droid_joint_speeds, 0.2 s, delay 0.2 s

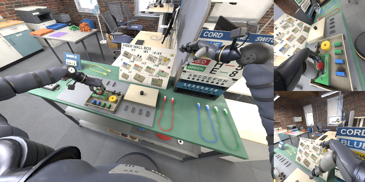R joints 56 44 -31 108 -107 58 -131, 586 -114 333, 12 75 -65, 95 11 30, 96, tips 15 -12 123, 21 106 124, 4 106 125, -13 107 122, -28 104 102. L joints 88 77 -105 96 122 -50 -63, 478 367 56, 0 1 -100, -42 91 1, 18, tips 15 -29 124, 23 -62 125, 5 -62 125, -10 -43 56, -22 -42 51. Torso joints 705. Base. Camera 126 16 563, 64 14 -76, 21 -98 0

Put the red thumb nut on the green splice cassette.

[-0.04, 0.01, 0.00, 0.02, -0.01, -0.03, 0.00, 0.00, 0.000, 0.000, 0.000, 0.000, 0.000, 0.000, 0.000, 0.000, 0.000, 0.000, 0.000, 0.000, 0.000, 0.000, 0.000, -0.01, -0.63, 0.00, -0.70, -0.03, -1.23, -1.63, 0.97, 0.000, 0.000, 0.000, 0.000, 0.000, 0.000, 0.000, 0.000, 0.000, 0.000, 0.000, 0.000, 0.000, 0.000, 0.000, 0.016, 0.000, 0.000, 0.00]
